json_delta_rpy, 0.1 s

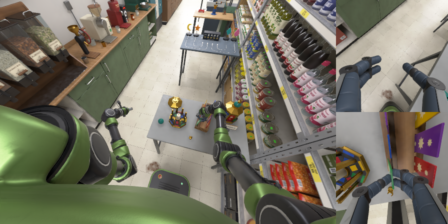R 645 -127 142, 0 2 -100, -15 -99 -2, 0, tips 0 -7 143, 12 6 146, -12 6 146. L 510 511 212, 51 35 -79, 59 -81 2, 45, tips 0 31 145, 12 -31 147, -12 -31 147. Base. Camera 102 20 1006, 52 15 -84, 27 -96 0

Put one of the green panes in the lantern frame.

{"right": {"position": {"x": -2.0, "y": 10.6, "z": 24.7}, "rotation": {"roll": -1.7, "pitch": 0.8, "yaw": -5.4}}}
